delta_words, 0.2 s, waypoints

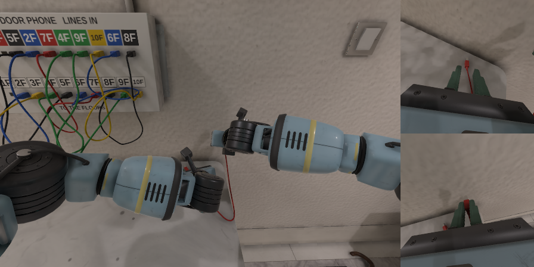R 82 342 507, -9 60 79, 99 15 0, 12. L -37 407 426, -25 50 83, 95 -2 30, 28. Base. Head 2 31. Camera 1209, 0 51 86, 100 0 0

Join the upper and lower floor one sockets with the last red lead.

R right 0 tipaway 0 close 12 L left 3 down 6 away 16 ccw 2 B500500500
